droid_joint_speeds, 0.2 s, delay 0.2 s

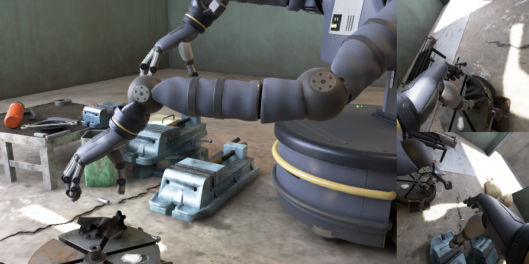R joints 97 21 -100 104 -123 78 -91, 551 -7 393, 0 0 -100, 100 0 0, 96, tips 15 -12 123, 21 106 124, 4 106 125, -13 107 122, -28 104 102. L joints 52 14 -45 54 28 -56 23, 727 151 209, 0 0 -100, -100 9 0, 70, tips 15 -4 124, 21 -90 126, 4 -90 125, -12 -90 122, -28 -92 108. Torso joints 99. Camera 688 915 553, -20 -94 -29, -98 21 0

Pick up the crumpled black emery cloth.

[0.00, 0.00, 0.00, 0.00, 0.00, 0.00, 0.00, 0.00, 0.000, 0.000, 0.000, 0.000, 0.000, 0.000, 0.000, 0.000, 0.000, 0.000, 0.000, 0.000, 0.000, 0.000, 0.000, -0.04, -0.07, -0.01, -0.20, -0.03, 0.19, -0.03, 0.27, 0.000, 0.000, 0.000, 0.000, 0.000, 0.000, 0.000, 0.000, 0.000, 0.000, 0.000, 0.000, 0.000, 0.000, 0.000, 0.000]
